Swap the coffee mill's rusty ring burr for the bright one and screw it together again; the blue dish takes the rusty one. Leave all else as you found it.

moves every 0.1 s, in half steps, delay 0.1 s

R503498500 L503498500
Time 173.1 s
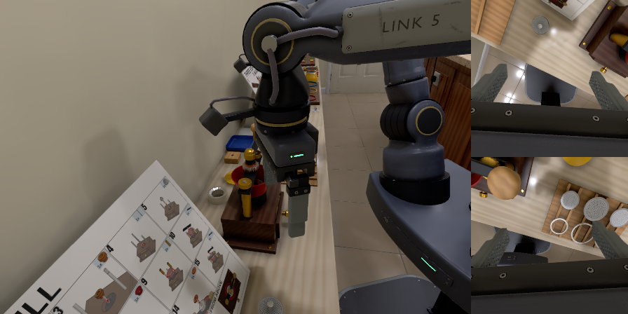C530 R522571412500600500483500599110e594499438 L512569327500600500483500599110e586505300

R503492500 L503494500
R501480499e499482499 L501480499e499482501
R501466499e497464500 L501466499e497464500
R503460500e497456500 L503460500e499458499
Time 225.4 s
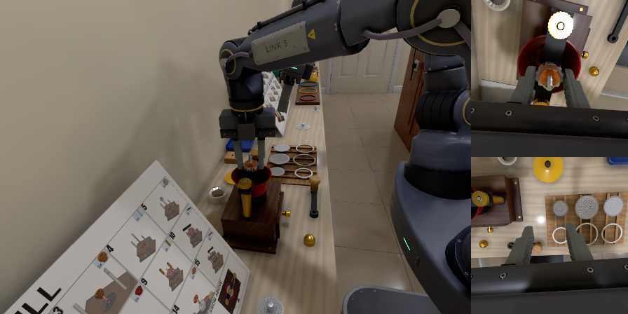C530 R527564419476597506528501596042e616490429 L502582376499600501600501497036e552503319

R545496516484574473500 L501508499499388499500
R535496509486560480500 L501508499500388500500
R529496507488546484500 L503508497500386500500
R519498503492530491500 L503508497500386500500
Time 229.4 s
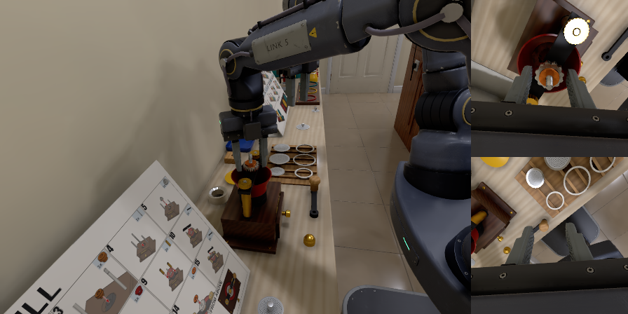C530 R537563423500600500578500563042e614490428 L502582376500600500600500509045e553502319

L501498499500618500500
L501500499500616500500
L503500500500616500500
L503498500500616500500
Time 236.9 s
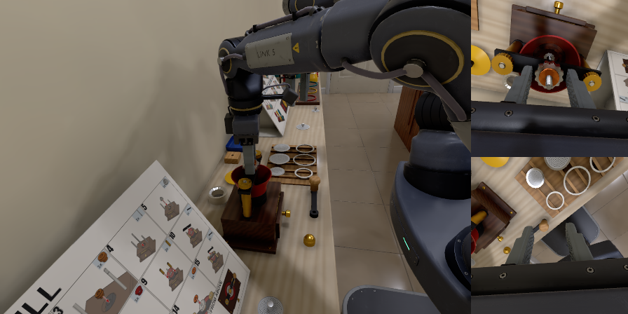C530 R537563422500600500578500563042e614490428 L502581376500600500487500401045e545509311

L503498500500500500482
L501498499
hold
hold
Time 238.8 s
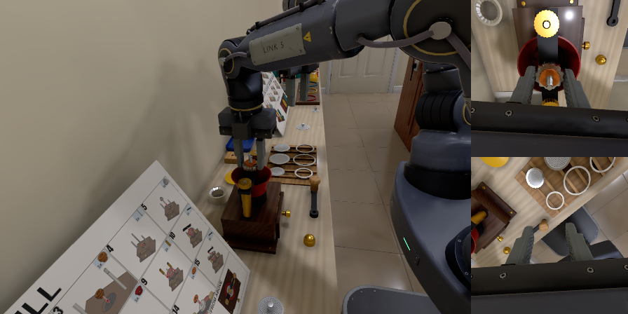C530 R537563422500600500578500563042e614490428 L502581376500600500593500464036e550504317

L501506499500384500500
L501506499499382501500
L501506499499382501500
L501506499500380500500
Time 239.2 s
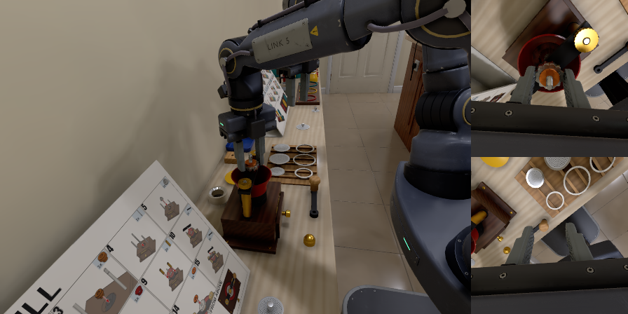C530 R537563422500600500578500563042e614490428 L502581376500600500584500554036e554502321

L501508499500384500500
L501506499500380500500
L501506499500382500500e520496531
L501506499500382500500
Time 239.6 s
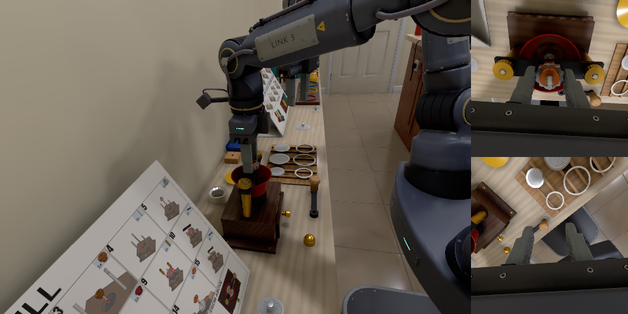C530 R537563422500600500578500563042e614490428 L502581376500600500527500596036e558501325

L501506499500384500500
L501506499500380500500
L501506499500382500500
L503506500500382500500
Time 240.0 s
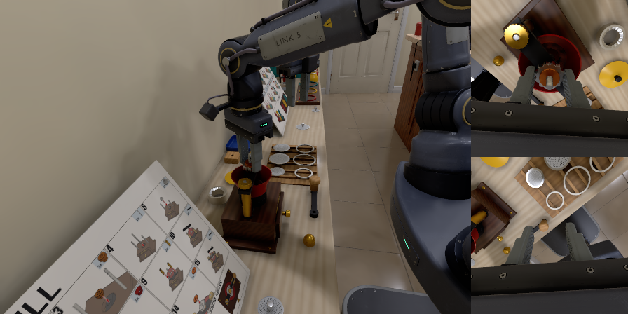C530 R537563422500600500578500563042e614490428 L502581376500600500438500578036e562500331

L503506500500384500500
L501506499500382500500
L501506499500388500500
L501502499500428500500
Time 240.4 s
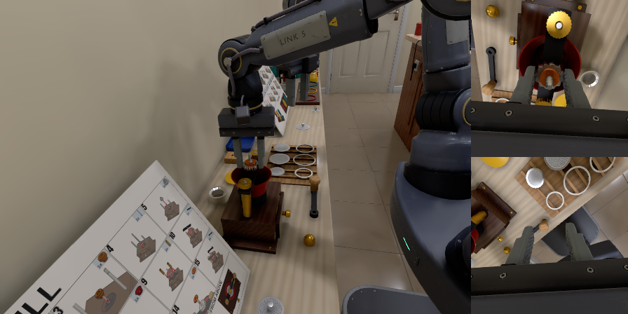C530 R537563423500600500578500563042e614490428 L502581376500600500400500506036e566500337

L501500499500472500510
L503498497500494500509
hold
hold
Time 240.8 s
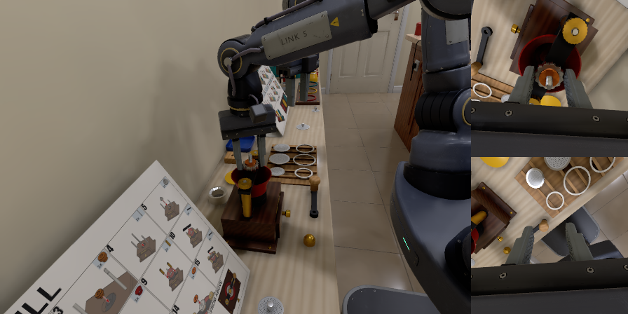C530 R537563423500600500578500563042e614490428 L502581376501600500401501485046e567500339

L503498500501508501500
L503500500500546500500
L501500499500588500500
L500498497500610500500
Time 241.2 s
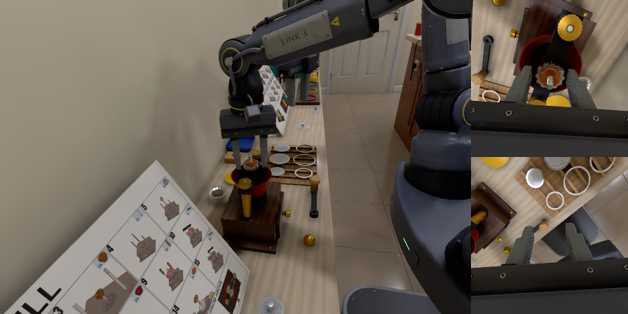C530 R537563423500600500578500563042e614490428 L502581376501600500400501507045e567500338

L501498499500616500500
L501498499500616500500
L501498499500616500500
L501500499500616500500
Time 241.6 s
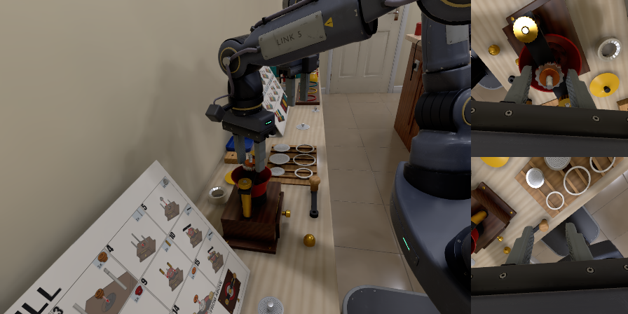C530 R537563423500600500578500563042e614490428 L502581376500600500438500578045e563500332

L501500499500614500500
L501498499501614499500
L501498499501616499500
L501500499500618500500
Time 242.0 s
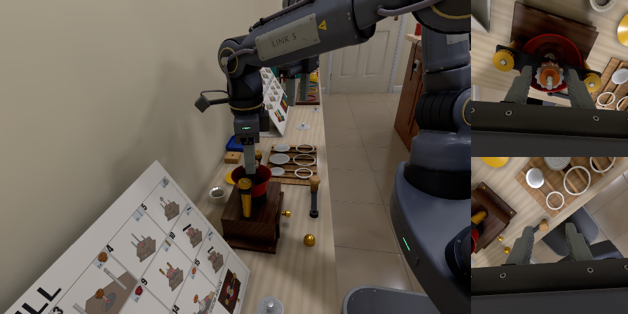C530 R537563423500600500578500563042e614490428 L502581376500600500516500599045e559500327

L503500500500616500500
L503498500500618500500
L501498499500614500500
L501500499500616500500
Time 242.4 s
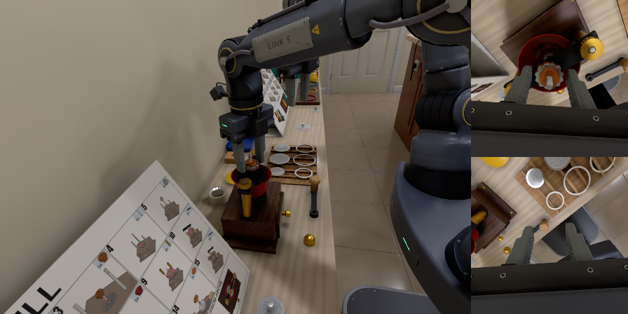C530 R537563423500600500578500563042e614490428 L502581376500600500584500554045e555502322

L501500499500616500500
L501500499500616500500
L501498499500614500500
L503498500500618500500
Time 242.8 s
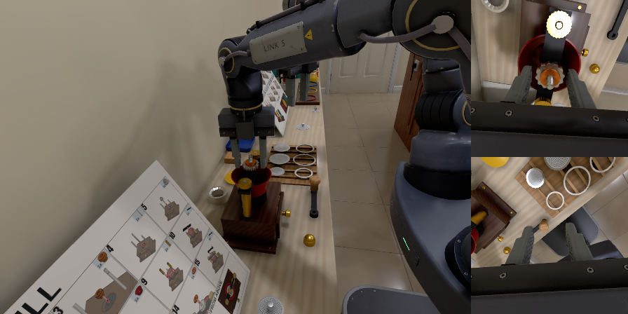C530 R537563422500600500578500563042e614490428 L502581376500600500597500474045e552504318

L503498500500618500500
L503500497500614500500
L501500499501614499500
L501498499501616499500
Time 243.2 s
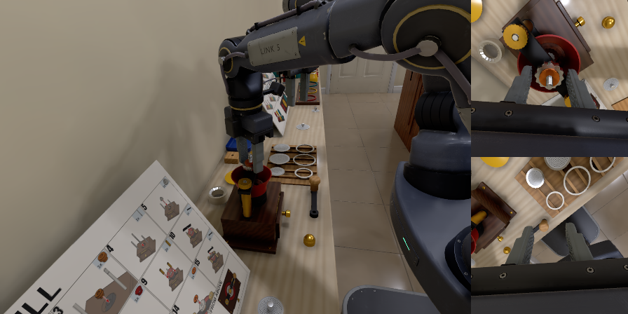C530 R537563422500600500578500563042e614490428 L502581376500600500546500411045e548506314

L501498499501610501500
L501498499501568501500
L503500500500528500500
hold
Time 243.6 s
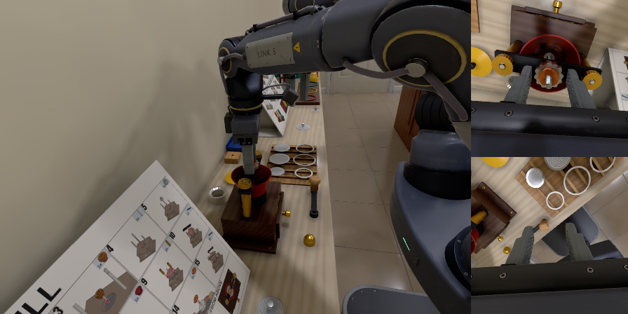C530 R537563422500600500578500563042e614490428 L502581376500600500486500401045e545509311

L503498500500500500482
hold
hold
hold
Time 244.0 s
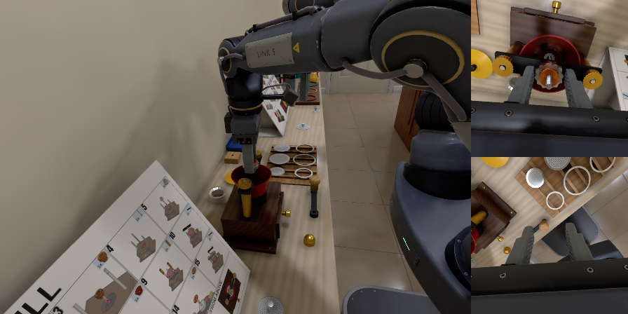C530 R537563422500600500578500563042e614490428 L502581376500600500484500401037e545509311

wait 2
L501504499
L501508499500492500500
L501508499500454500500
L501508499500410500500
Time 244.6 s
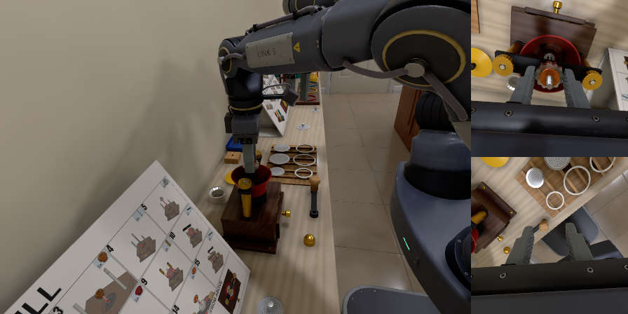C530 R537563422500600500578500563042e614490428 L502581376500600500489500401036e545509311

L501508499500386500500
L501508499500384500500
L501508499500384500500
L501508499500382500500
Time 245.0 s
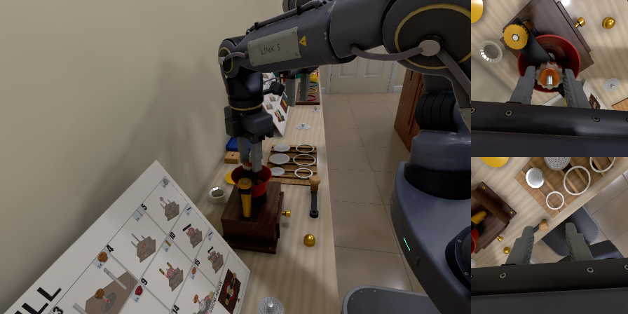C530 R537563422500600500578500563042e614490428 L502581376500600500563500422036e548506314

L501508499500384500500
L501508499500380500500
L501508499500382500500
L501508499500382500500
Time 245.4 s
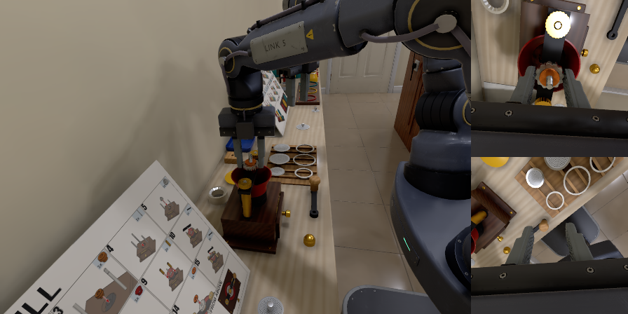C530 R537563422500600500578500563042e614490428 L502581376500600500600500494036e552504318

L501508499500382500500
L503508497499382499500
L503508497499382499500
L503508497500382500500
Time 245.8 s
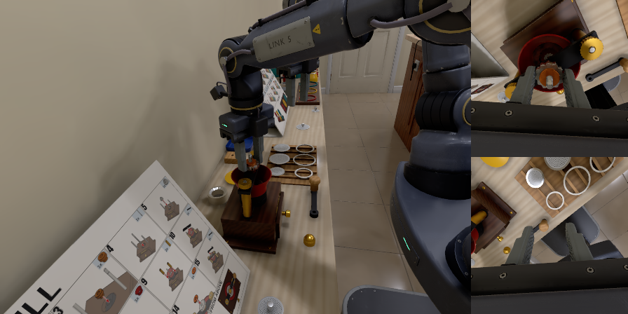C530 R537563422500600500578500563042e614490428 L502581376500600500578500562036e555502322

L501508499500382500500
L501508499500382500500
L501508499499382499500
L503508497500384500500
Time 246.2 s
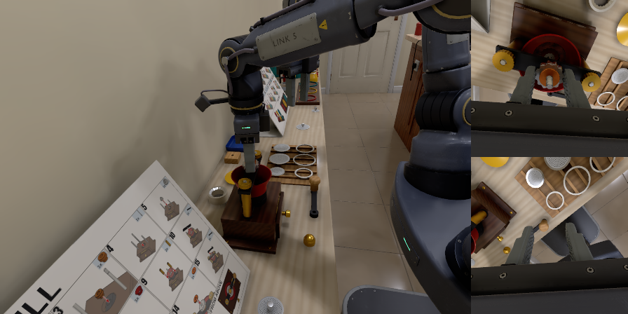C530 R537563422500600500578500563042e614490428 L502581376500600500495500600036e559500327

L503508497500384500500
L503508497500382500500
L501508499500380500500e521500537
L501508499500380500500
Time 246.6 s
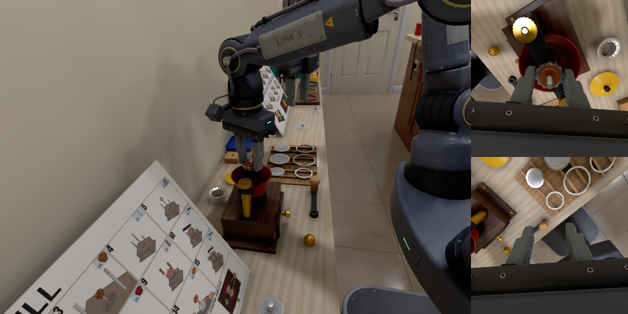C530 R537563422500600500578500563042e614490428 L502581376500600500431500572036e563500332

L501508499500382500500
L501506499500390500500
L501504499500426500500
L503500497500470500510
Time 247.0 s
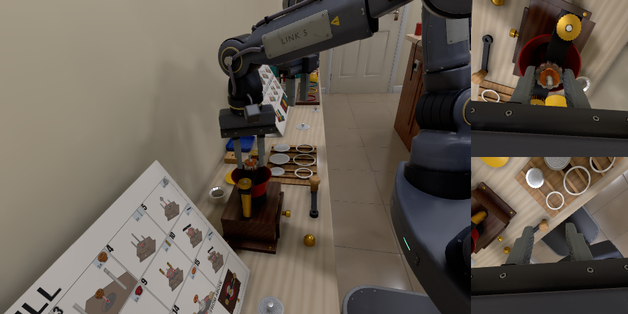C530 R537563423500600500578500563042e614490428 L502581376500600500400500490036e567500338

L503500497500494500509
hold
hold
hold
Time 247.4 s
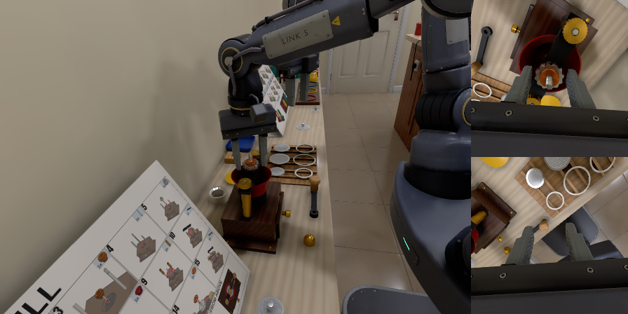C530 R537563423500600500578500563042e614490428 L502581376500600500401500485045e568500339

hold
L501498499500508500500
L501498499500546500500
L501498499500588500500
L501498499500610500500
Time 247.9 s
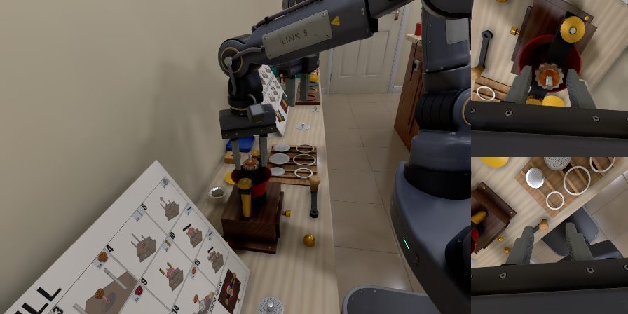C530 R537563423500600500578500563042e614490428 L502581376500600500400500498045e567500338

L501498499500616500500
L501500499500616500500
L501498499500618500500
L501498499501618499500
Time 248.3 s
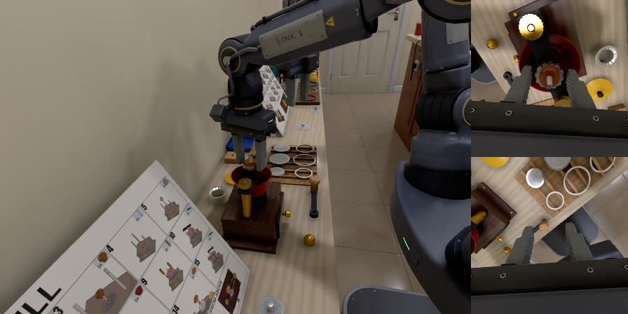C530 R537563423500600500578500563042e614490428 L502581376500600499429500571045e563500332

L503498500501616499500
L501500499500616500500
L501500499500616500500
L501500499500614500500
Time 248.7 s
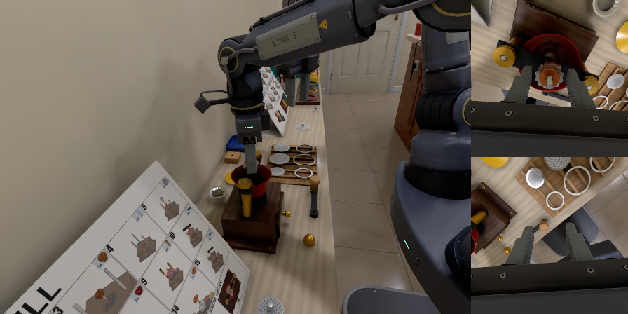C530 R537563423500600500578500563042e614490428 L502581376500600500496500600045e559500327

L501498499500618500500
L501498499500618500500
L501498499500616500500
L501500499500616500500
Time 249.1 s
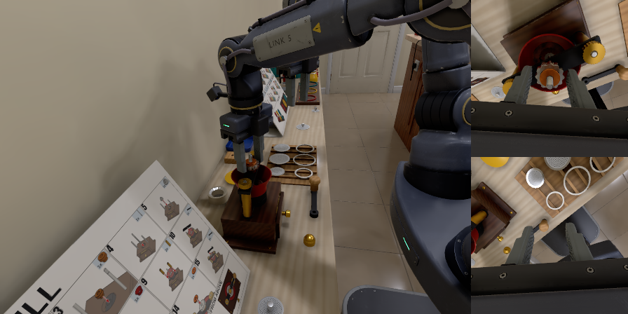C530 R537563422500600500578500563042e614490428 L502581376500600500571500570045e556502322

L504500498500616500500
L504500498500618500500
L503498500500616500500
L501498499500616500500
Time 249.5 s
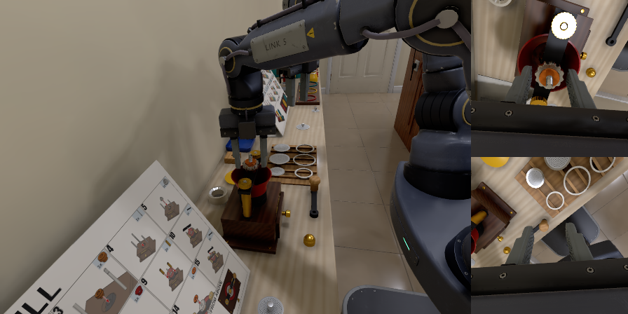C530 R537563422500600500578500563042e614490428 L502581376500600500600500494045e552503318

L501500499500616500500
L501500499500616500500
L501500499500616500500
L501498499500616500500
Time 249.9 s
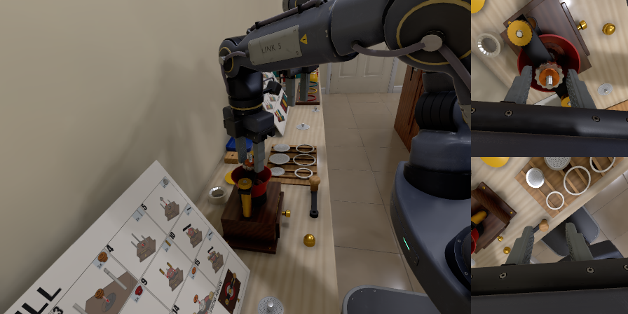C530 R537563422500600500578500563042e614490428 L502581376500600500562500422045e548506314

L503498500500608500500
L503498500500568500500
hold
L501500499500504500500
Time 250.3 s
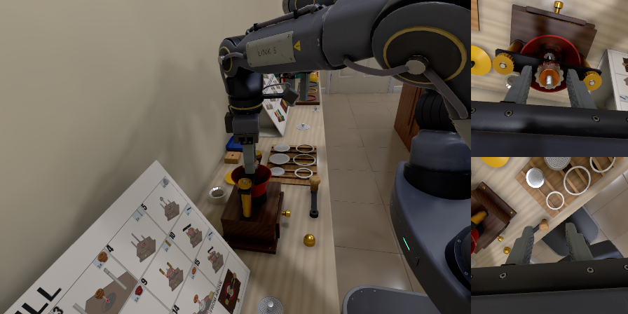C530 R537563422500600500578500563042e614490428 L502581376500600500486500401045e545508312

L501500499500500500482
hold
hold
hold
hold
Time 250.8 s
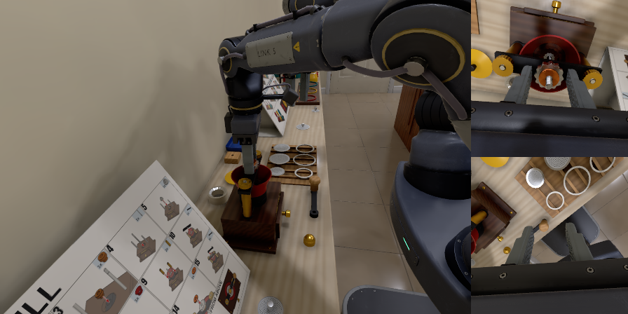C530 R537563422500600500578500563042e614490428 L502581376500600500484500401045e545508312

hold
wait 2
L501502499
L501506499500492500500
L501506499500456500500
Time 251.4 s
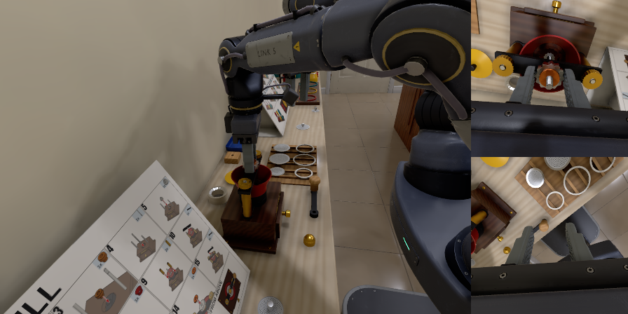C530 R537563422500600500578500563042e614490428 L502581376500600500485500401037e545508312

L501506499500416500500
L501506499500394500500
L501506499500390500500
L501506499500388500500
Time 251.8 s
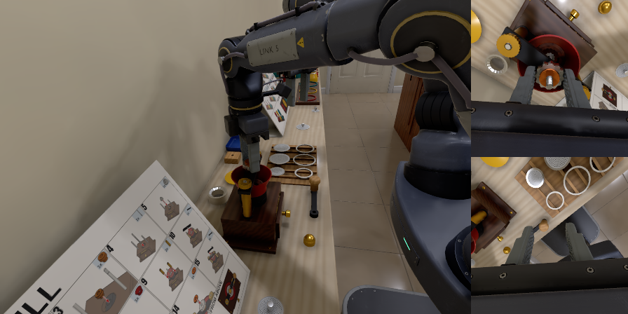C530 R537563422500600500578500563042e614490428 L502581376500600500542500409037e547507314

L501506499500386500500
L501506499500388500500
L501506499499388501500
L501506499499388501500
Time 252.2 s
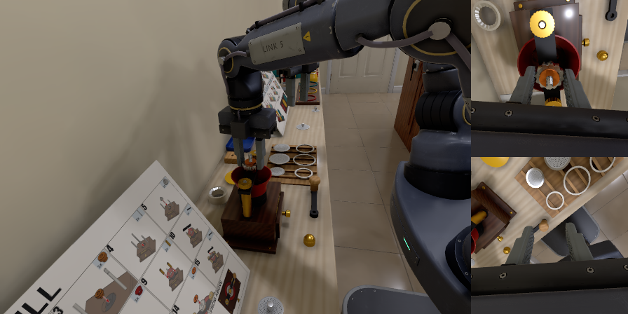C530 R537563422500600500578500563042e614490428 L502581376501600500594500465037e550504317

L501506499499386501500
L501506499500388500500
L501506499500388500500
L501506499499390501500
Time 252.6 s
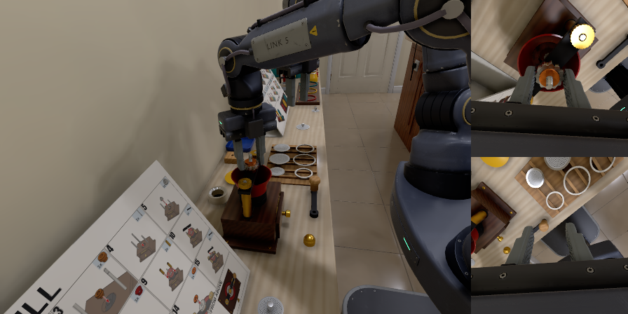C530 R537563422500600500578500563042e614490428 L502581376501600500590499543037e554502321

L501506499499386501500
L501506499499386501500
L500506497500390500500
L503506497500388500500
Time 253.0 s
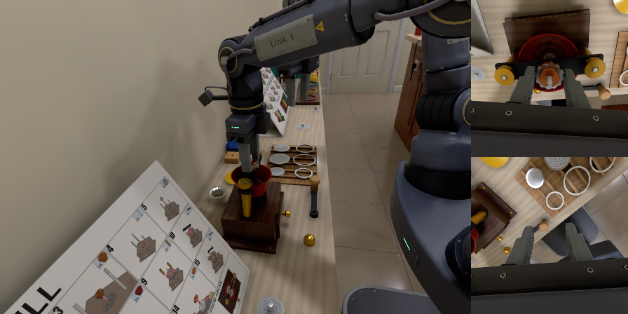C530 R537563422500600500578500563042e614490428 L502581376500600500532500595037e557501325

L503506497500388500500
L503506497499386501500
L501506499499386499500
L501506499499386499500
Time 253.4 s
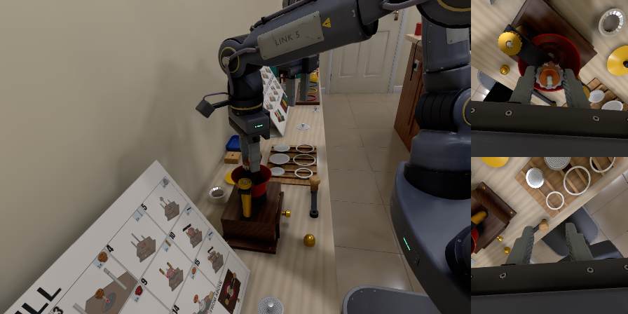C530 R537563423500600500578500563042e614490428 L502581376500600500456500590037e561500329

L503506497500386500500
L503506497500386500500
L503506497500386500500
L503506500499388499500e519506538
